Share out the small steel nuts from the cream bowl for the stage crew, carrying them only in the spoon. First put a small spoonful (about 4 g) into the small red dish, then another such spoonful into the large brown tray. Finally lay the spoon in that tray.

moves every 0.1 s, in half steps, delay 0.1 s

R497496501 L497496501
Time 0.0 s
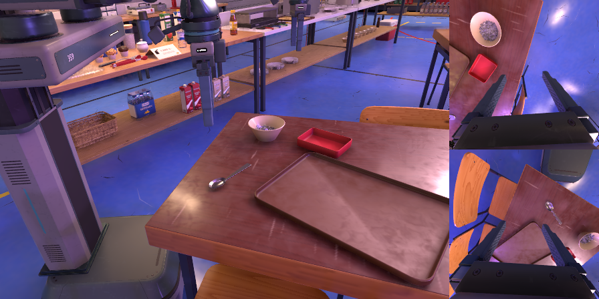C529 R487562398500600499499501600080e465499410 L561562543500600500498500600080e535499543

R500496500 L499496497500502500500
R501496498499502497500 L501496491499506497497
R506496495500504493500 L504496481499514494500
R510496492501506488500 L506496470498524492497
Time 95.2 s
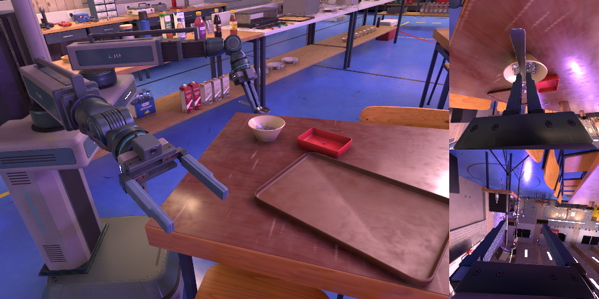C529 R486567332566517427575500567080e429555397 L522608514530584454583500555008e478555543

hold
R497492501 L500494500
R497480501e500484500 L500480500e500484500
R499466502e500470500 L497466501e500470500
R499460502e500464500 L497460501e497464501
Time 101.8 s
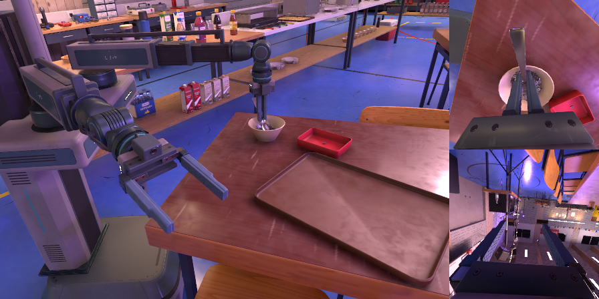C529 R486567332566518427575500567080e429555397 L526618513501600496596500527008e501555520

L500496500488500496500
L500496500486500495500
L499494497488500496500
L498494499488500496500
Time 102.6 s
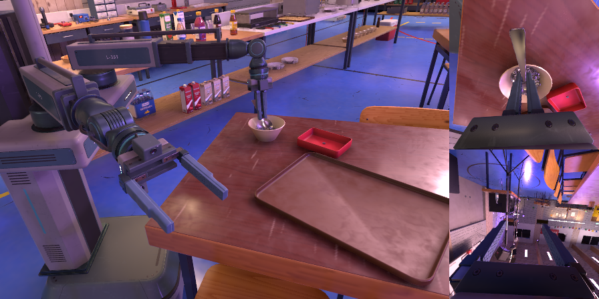C529 R486567332566518427575500567080e429555397 L527617512506597478596500527008e498555529

L498488503483500496500
L498486506482500495500
L497482508480500494500
L496480509480500494500
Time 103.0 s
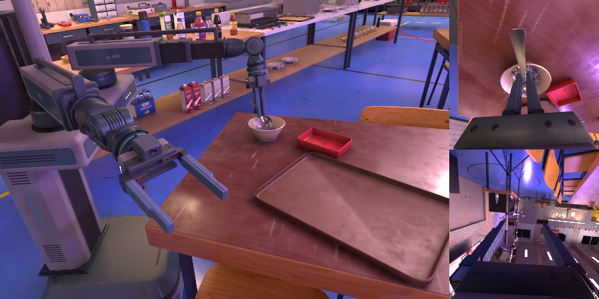C529 R486567332566518427575500567080e429555397 L527615513509594467596500527008e496555535

L495480511480500494500
L495478511480500494500
L496478509482500495500
L497482508486500495500
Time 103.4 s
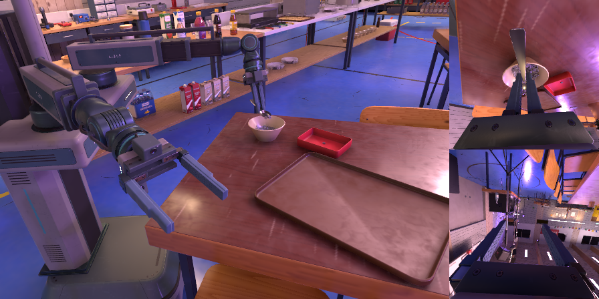C529 R486567332566517427575500567080e429555397 L526611515513588454596500527008e492555543

L497488505490500498500
hold
L499496502
L499498502
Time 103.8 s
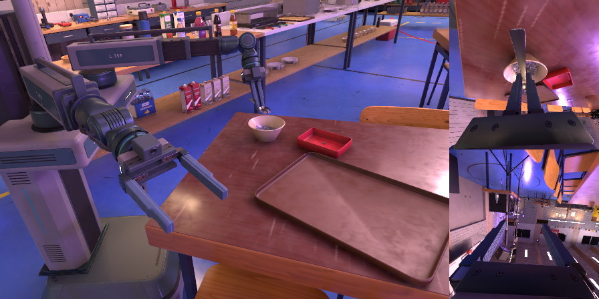C529 R486567332566517427575500567080e429555397 L526608516515584448596500527008e491555547

hold
hold
hold
R497492501 L497492501
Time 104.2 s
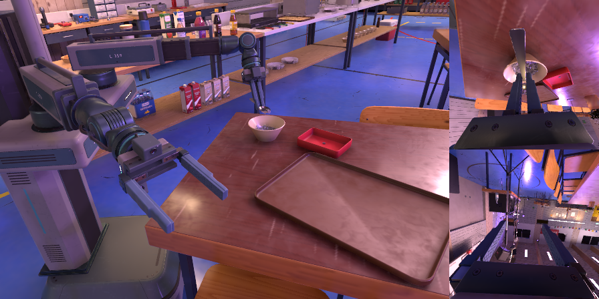C529 R486567332566518427575500567080e429555397 L526608516515584447596500527008e491555548

R497478501e500482500 L497480501e498482499
R499464502e500468500 L499464502e500468500
R499460502e500462500 L499460502e500462500
R499468502e500472500 L499470502e500472500
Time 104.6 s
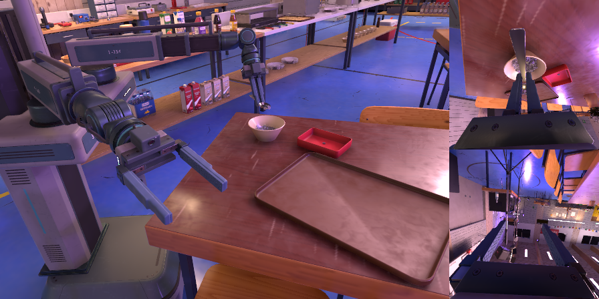C529 R486562332566517427575500567080e429552397 L526603516515584447596500527008e491552548

L497484501
L498496499
hold
hold
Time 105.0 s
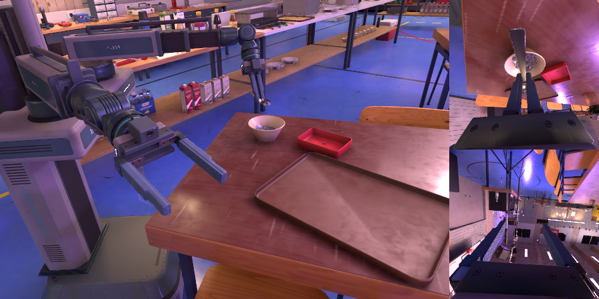C529 R486559332566517427575500567080e429548397 L526601516515584447596500527008e491548548

hold
L498498503502500501500
L498502503505500503500
L498506503507500507500
L497510505509500511500
L497514505511500515500
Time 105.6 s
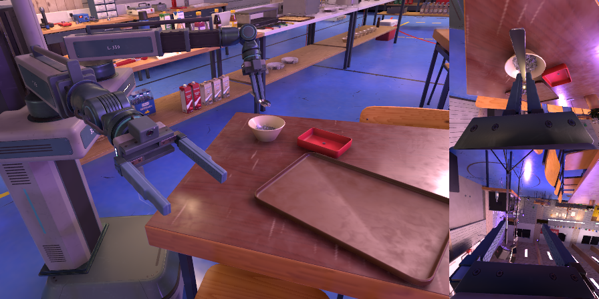C529 R486559332566518427575500567080e429548397 L525602516513586450596502527008e493548547

L495516507513498516500
L495514507516498516500
L494512505516498516500
L497510505513498516500
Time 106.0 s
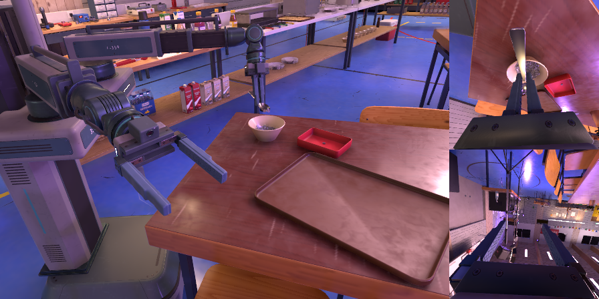C529 R486559332566518427575500567080e429548397 L525605517503591459595510529008e498548543

L497508505513498516500
L498506503515498517500
L496506502515496517500
L496504502514496515500
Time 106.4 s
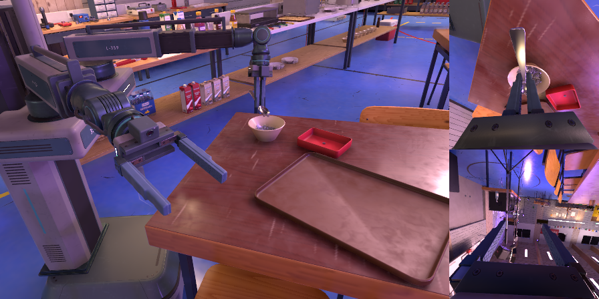C529 R486559332566518427575500567080e429548397 L524608518492595469593519532008e505548539

L497502505514496515500
L498500503513496514500
L497498501511496512500
L497498501508498510500
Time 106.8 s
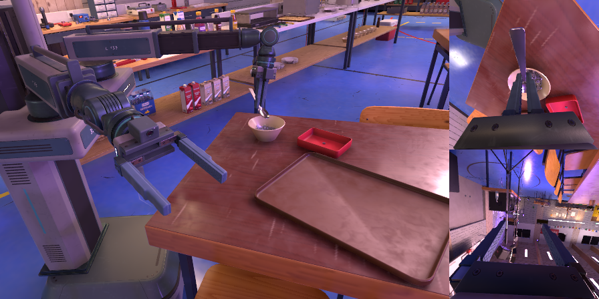C529 R486559332566518427575500567080e429548397 L524608518482596478589525537008e510548534

L499498502505498506500
hold
L497498501
hold
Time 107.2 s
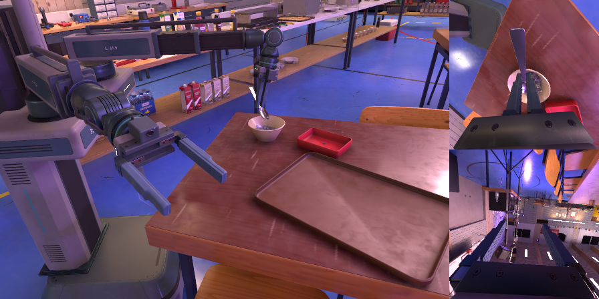C529 R486559332566518427575500567080e429548397 L524608518478596482587528540008e513548532

hold
L499500502503500499500
L498502503507502497500
L498504503514504497500
L498504503521506498500
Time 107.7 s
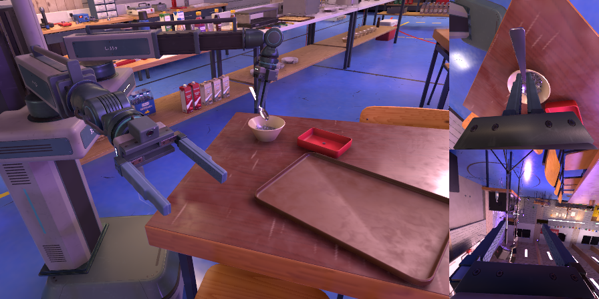C529 R486559332566518427575500567080e429548397 L524609519478596485588526540008e512548531

L499504504528508498500
L499500504532510496500
L499496504532512496500
L499490504531512497500
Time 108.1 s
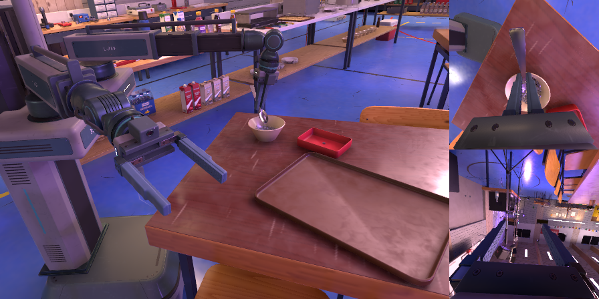C529 R486559332566518427575500567080e429548397 L524610519480598505591516539008e512548520

L501486503533512498500
L502482501533512498500
L500480500528512498500
L500480500524510500500
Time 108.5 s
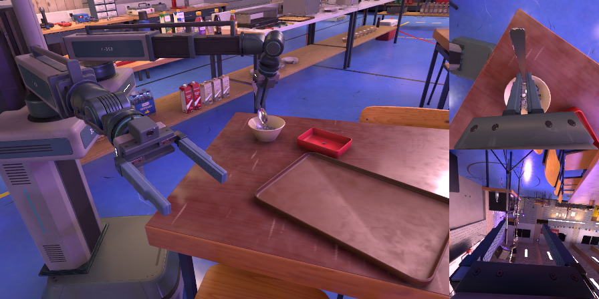C529 R486559332566518427575500567080e429548397 L524607520484594529594506533008e510548508

L499484502517508500500
L500488500510506500500
L497494501506502499500
hold
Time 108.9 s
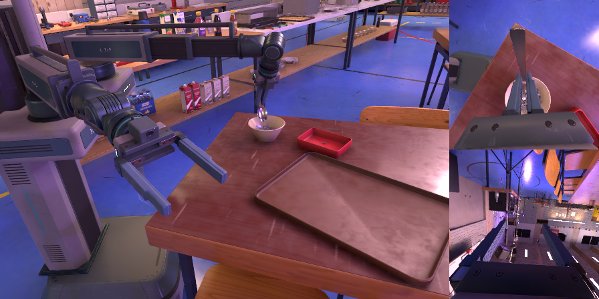C529 R486559332566518427575500567080e429548397 L525604520486589543596502528008e509548501

hold
L499498502
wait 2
R497502501 L499502502
R497514501e500518500 L499516502e503518499
R499528502e500532500 L497530501e503532499
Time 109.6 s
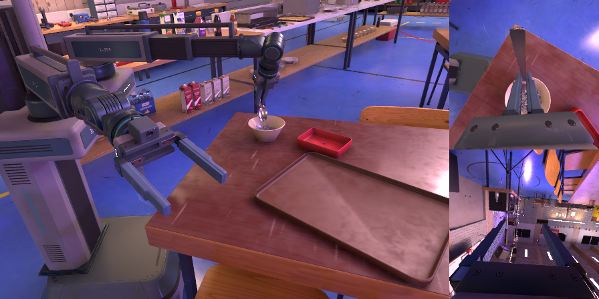C529 R486560332566518427575500567080e429548397 L525604520486589543596501528008e509548500

R499534502e500538500 L497536501e500538500
R499526502e500530500 L499528502e503530499
R497512501e500516500 L499512502e503516499
hold
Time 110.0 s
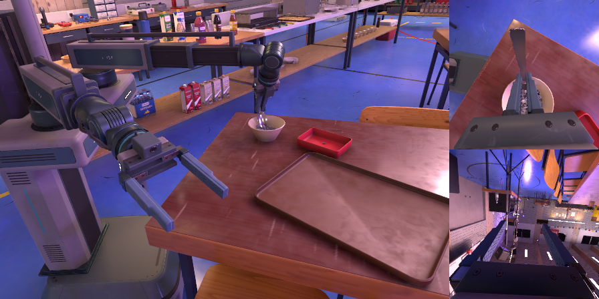C529 R486567332566517427575500567080e429555397 L525611520486589543596501528008e509555500

hold
hold
hold
hold
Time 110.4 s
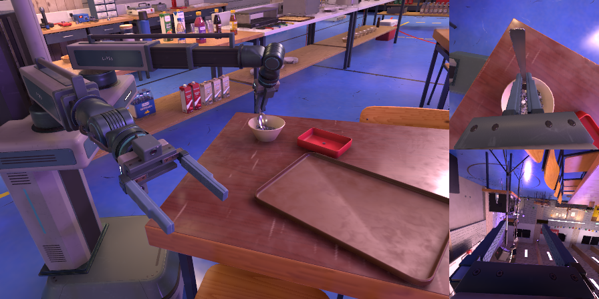C529 R486567332566517427575500567080e429556397 L525612520486589544596501528008e509556500

L498500499497500501500
L499502497496500499500
L501504496492500497500
L502508494490500498500
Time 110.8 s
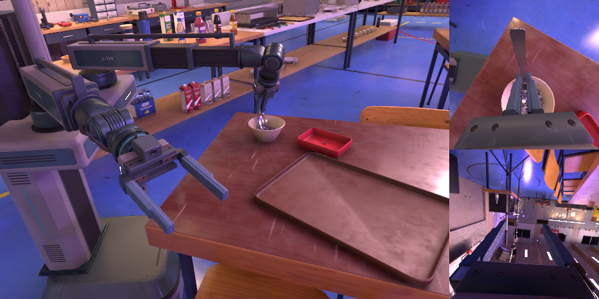C529 R486567332566518427575500567080e429556397 L525612519486590542596502528008e509556501

L501510491485500497500
L502512490483500496500
L502510487483500493500
L502510487483500493500
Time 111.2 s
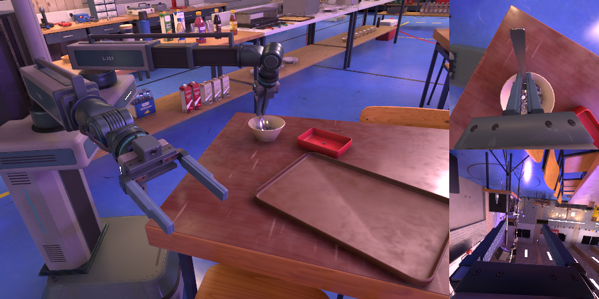C529 R486567332566518427575500567080e429556397 L525615517489594533596502528008e508556504

L502508490482500495500
L501508491482500495500
L500506493482500495500
L501504496482500495500
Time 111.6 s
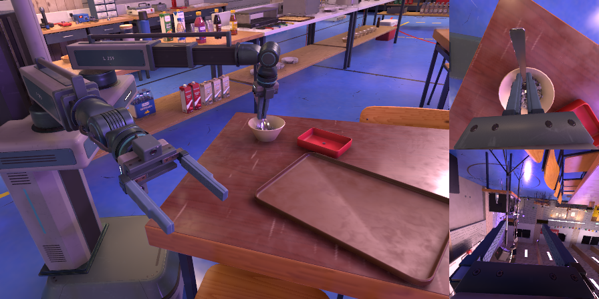C529 R486567332566518427575500567080e429556397 L526617514492597521596502527008e507556508

L501504496482500495500
L501502496483500493500
L499500497483500493500
L498500499483500496500
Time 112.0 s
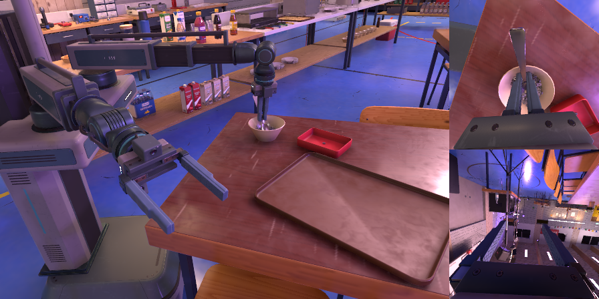C529 R486567332566517427575500567080e429556397 L526618513496600508596501527008e504556514

L498498499485500497500
L500498500486500495500
L500496500486500495500
L498496499488500496500
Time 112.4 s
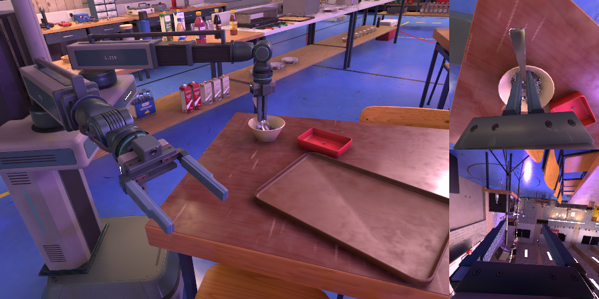C529 R486567332566517427575500567080e429556397 L527619513500600497596501527008e502556519

L498496499488500496500
L498494499488500496500
L500494500488500496500
L499494497488500496500
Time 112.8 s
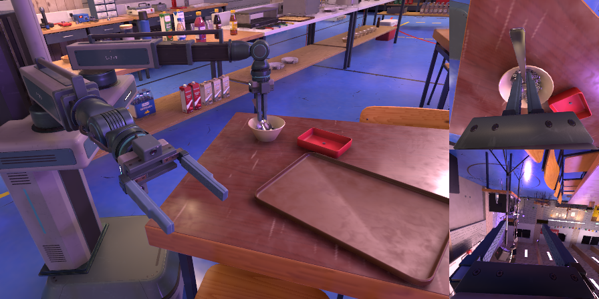C529 R486567332566517427575500567080e429556397 L527618513502599488596501527008e501556524

L498492499486500495500
L498492499486500495500
L500492500488500496500
L500490500488500496500
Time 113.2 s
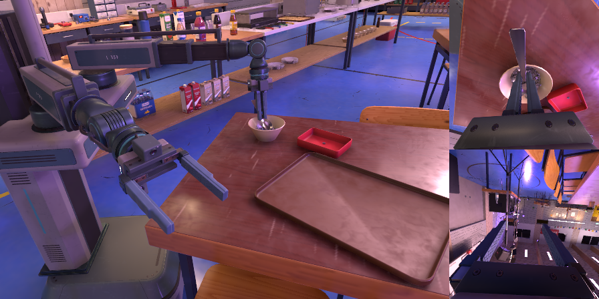C529 R486567332566517427575500567080e429556397 L527617512505598479596501527008e499556528

L498488503485500494500
L495486507482500495500
L495484507482500495500
L496482509480500494500
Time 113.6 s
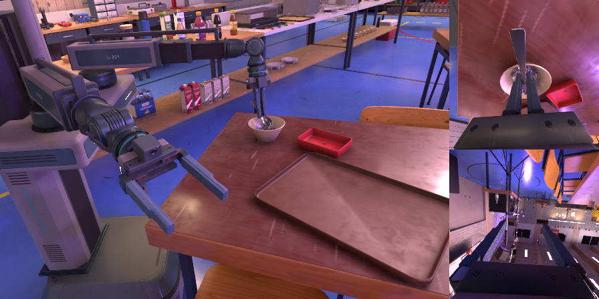C529 R486567332566517427575500567080e429556397 L527615512508595469596501527008e497556534

L496480509480500494500
L496478512479500495500
L496478509482500495500
L496480509485500494500
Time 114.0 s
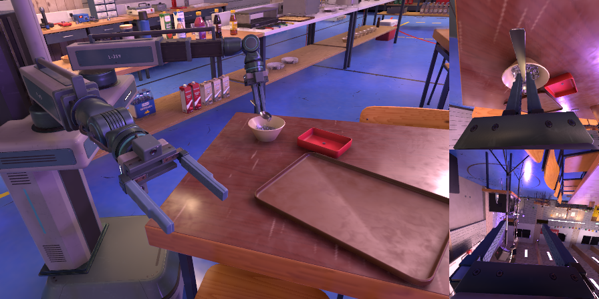C529 R486567332566517427575500567080e429556397 L526611514512589455596501527008e494556542

L495484507488500496500
L498488506491500499500
hold
hold
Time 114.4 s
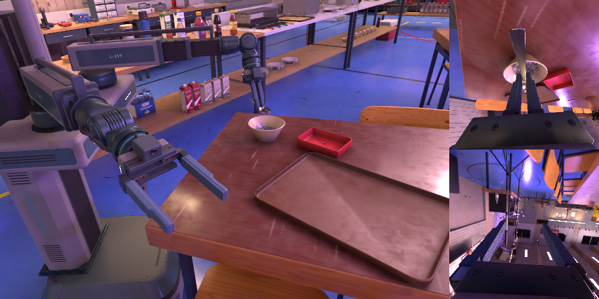C529 R486567332566517427575500567080e429556397 L526608516514584447596501527008e492556548

hold
hold
hold
hold
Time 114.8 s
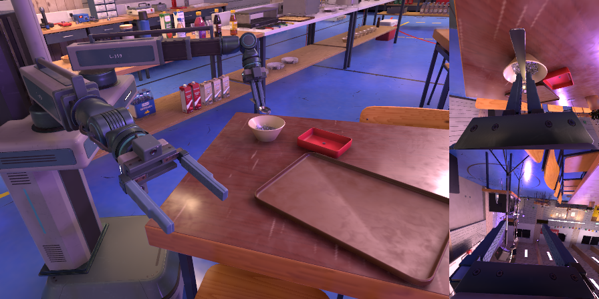C529 R486567332566517427575500567080e429556397 L526608516514584447596501527008e492556548

L497500501503500499500
L497502501
L497504501506500502500
L499508502508500503500
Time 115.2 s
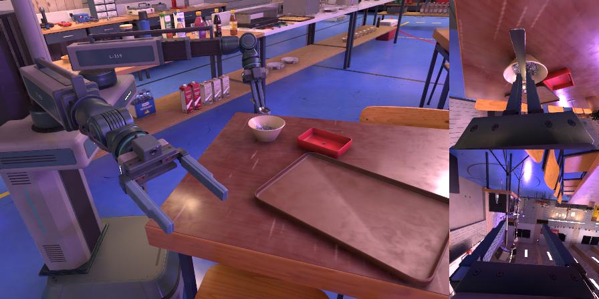C529 R486567332566517427575500567080e429556397 L526609516514585449596500527008e492556547

L499510502512500504500
L499512502513500502500
L497512501515500503500
L497510501514500505500
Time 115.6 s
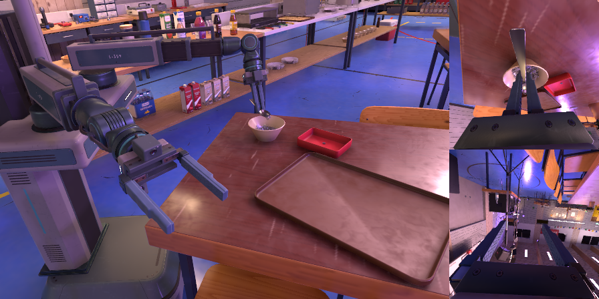C529 R486567332566517427575500567080e429556397 L526612516512589456596500527008e493556544

L498510499514500505500
L500510500513500502500
L500508500513500502500
L497506501510500502500
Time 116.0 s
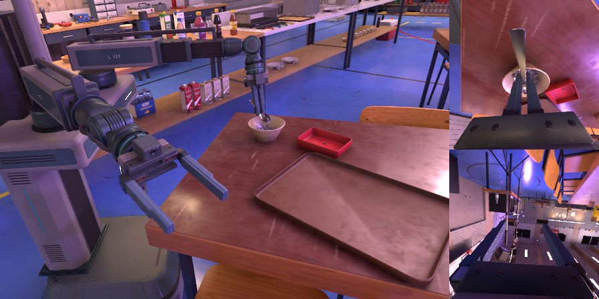C529 R486567332566518427575500567080e429556397 L526614516510593466596500527008e495556539

L497502501508500503500
L497500501
hold
hold
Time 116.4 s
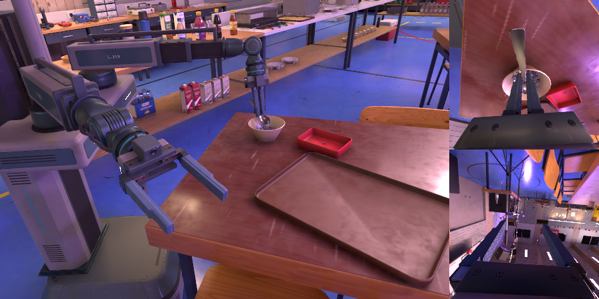C529 R486567332566517427575500567080e429556397 L525615516508595470596500527008e495556536

L500498500503500499500
L500500500
L500500500506500502500
L500502500508500503500
L501502498509498504500
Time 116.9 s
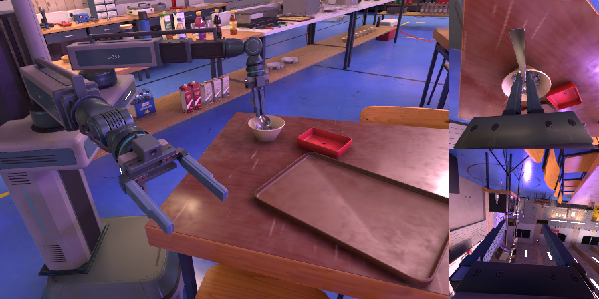C529 R486567332566517427575500567080e429556397 L526616515508596472596500527008e496556535

L501502498508498503500
L498500499506500502500
L498500499504500501500
hold
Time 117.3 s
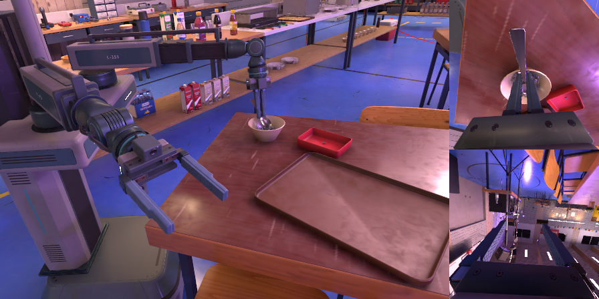C529 R486567332566518427575500567080e429556397 L526617515506597478596501527008e498556531

L499498502
hold
hold
L499496502498500499500
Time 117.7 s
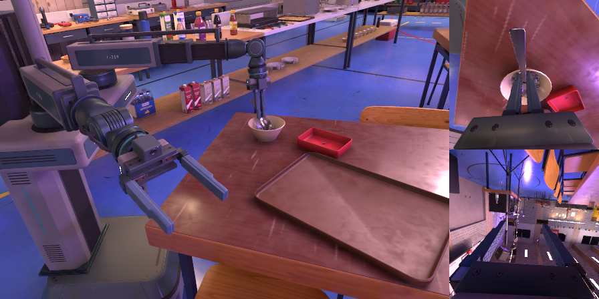C529 R486567332566517427575500567080e429556397 L526617515506598479596500528008e498556531

L499494502494500498500
L498492503490500498500
L498488503486500495500
L498486503483502493500
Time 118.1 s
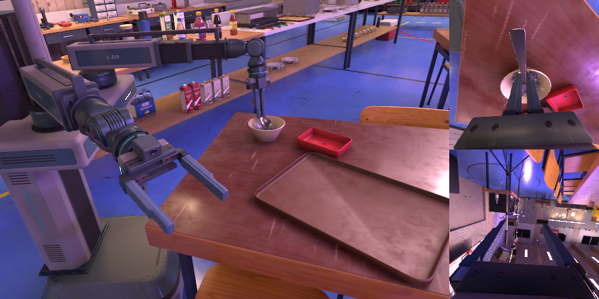C529 R486567332566517427575500567080e429556397 L526616515507597475596501528008e497556533

L498484503480502494500
L496482502480500494500
L498480503479500495500
L497478501479500495500
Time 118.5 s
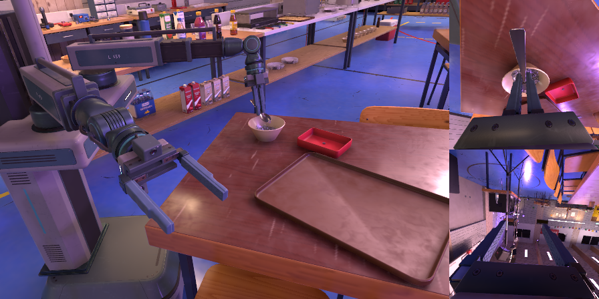C529 R486567332566517427575500567080e429556397 L526614516511592462596500527008e494556540

L499478502480500494500
L497478501482500495500
L497478501483500496500
L499482502488500496500
